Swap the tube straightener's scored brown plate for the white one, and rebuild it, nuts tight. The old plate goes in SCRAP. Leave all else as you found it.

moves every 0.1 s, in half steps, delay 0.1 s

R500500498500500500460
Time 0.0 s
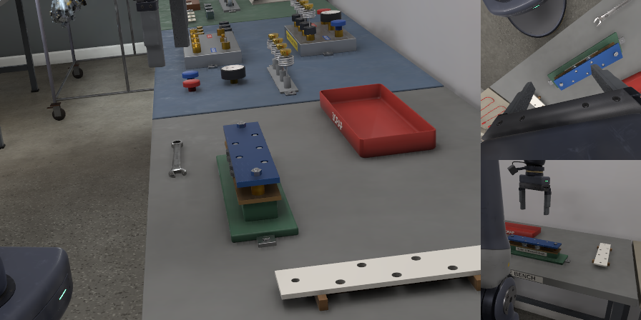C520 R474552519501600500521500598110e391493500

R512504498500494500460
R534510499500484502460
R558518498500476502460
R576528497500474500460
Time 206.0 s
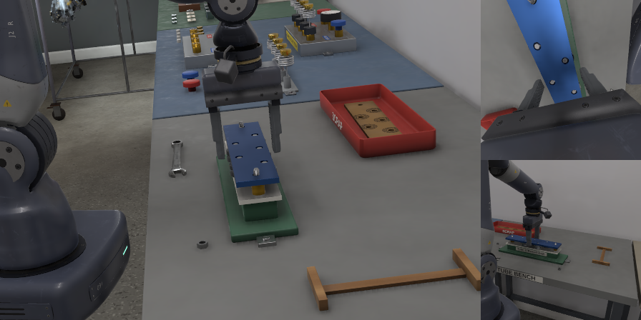C520 R497594533501600500400501492072e422493533

R500454538
R503474574502498500460
R505488596502498500460
R505498600500500502460
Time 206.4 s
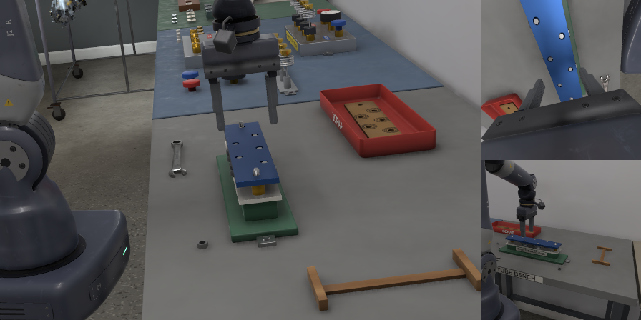C520 R497586544502600500400502491064e419493534

R505502602500500502465
R505502602
R505502600
R507504600
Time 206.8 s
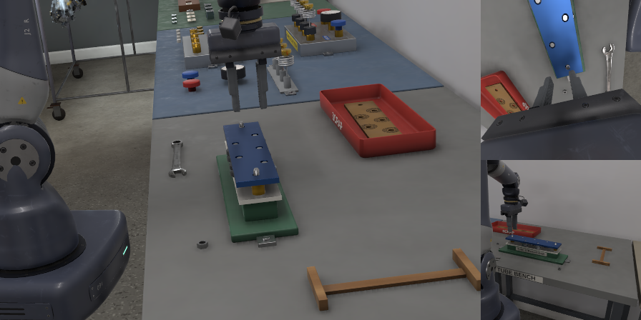C520 R498586567501600500400501491028e424494538

R507514598
R505528590
R504556564
R502580534
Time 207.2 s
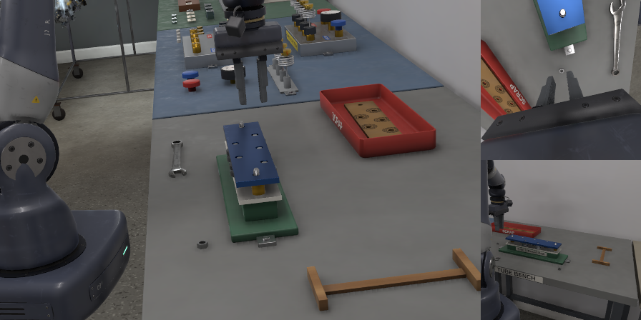C520 R500591587501600500400501491024e432496546

R502578514
R500556502
R500530498
hold
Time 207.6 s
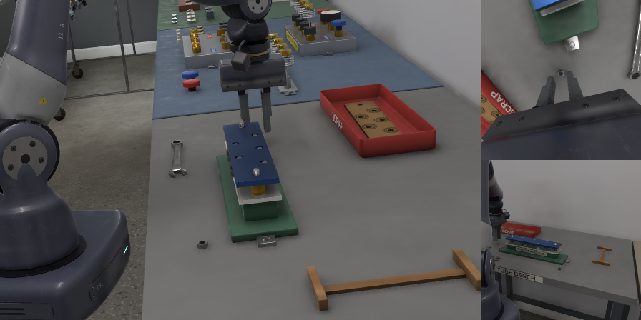C520 R500605590501600500400501491024e439500552

hold
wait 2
R498516498
R498532498500498500476
R498526498
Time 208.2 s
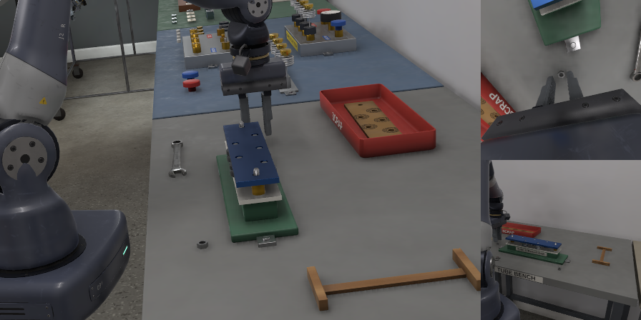C520 R500607590501600501400501491024e440500553

hold
hold
hold
hold
R500474498502466500500
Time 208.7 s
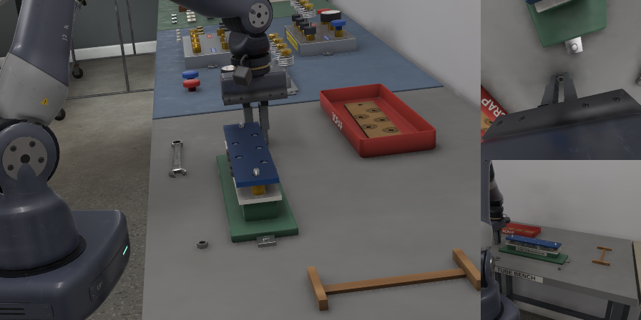C520 R500610590501600501400501490012e441501553

R498448498500432500500
R498422496500420498500
R496412490500420498500
R492416468500420500500
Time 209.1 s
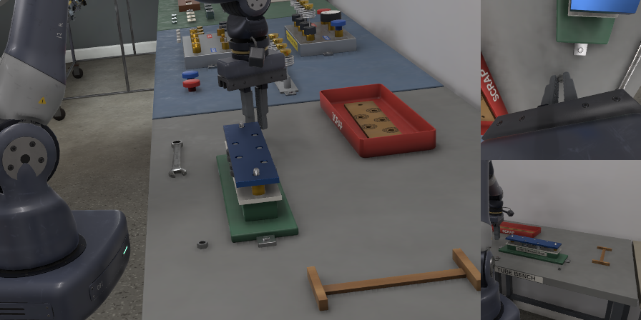C520 R500601590501600501412501452012e437499551

R488430444500420500500
R483458422500420500500
R481486410498420500500
R481500412498420498500
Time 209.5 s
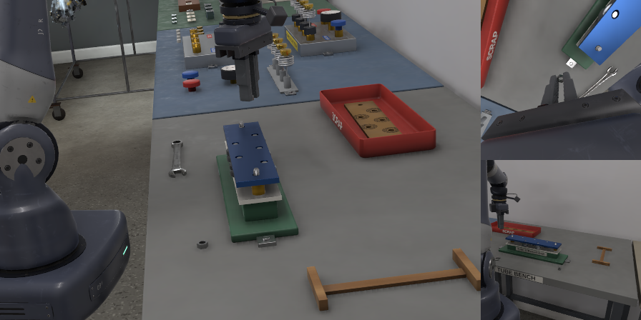C520 R498586579501600501454502411012e427495542

R483504420498422498500
R490510442498440500500
R494516468500462500500
R498512486500480500500
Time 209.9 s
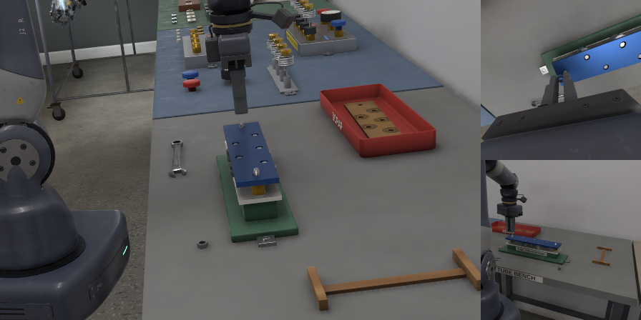C520 R495587563501600501506501400012e421493537

hold
hold
R498500500
hold
R498504500
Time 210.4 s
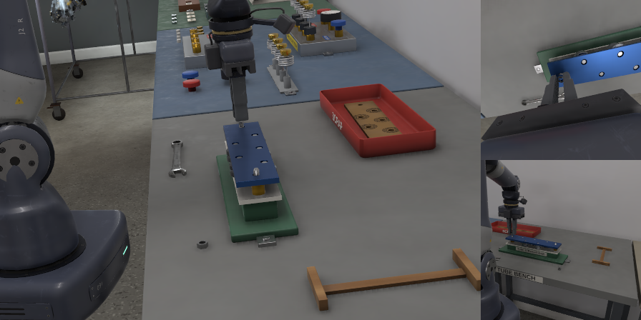C520 R494589561501600501515501401012e421493537

R498506500
R500510500
R500508498
R498506500
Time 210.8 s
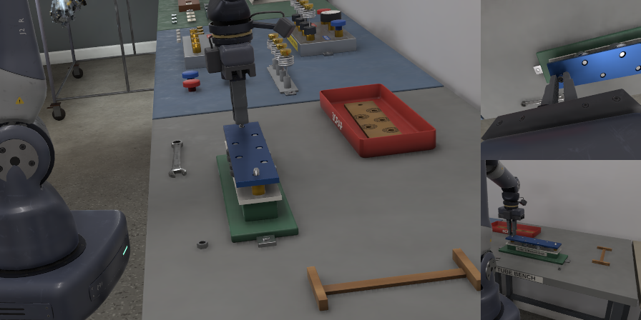C520 R494590561501600500515500401012e421493537

hold
hold
R500504500500544500500
R500504500500588500500
R500504500502604500500
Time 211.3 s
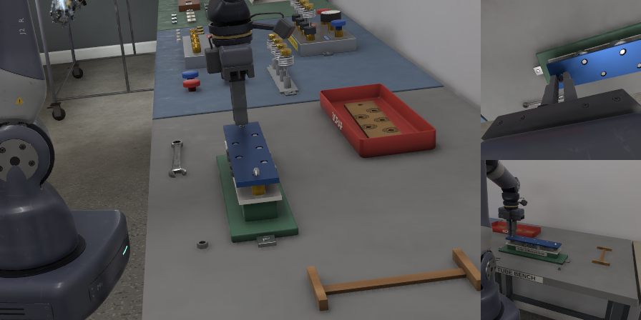C520 R494590561501600500502500400012e421493537

R500504500502608500500
R500504500502610500500
R500504500502606502500
R500504500502608502500
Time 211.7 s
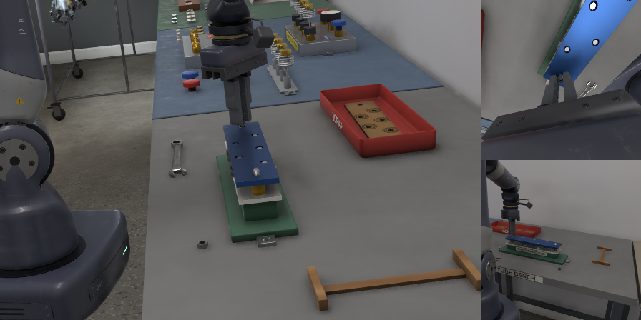C520 R494590561502600500431501427012e421493537

R500504500502608500500
R500504500500608500500
R500504500502608500500
R500504500502608500500
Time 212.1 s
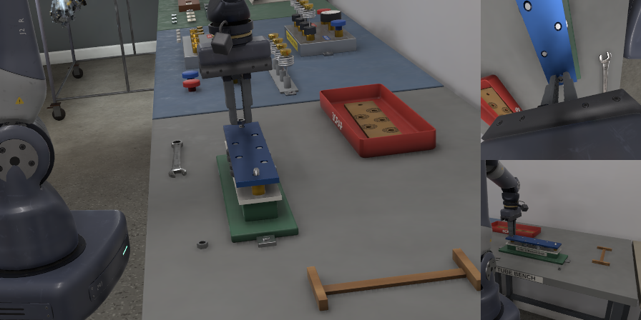C520 R494590561501600500400501497012e421493537

R500504500502608502500
R498504500502608502500
R498504500502606500500
R500504500500606500500
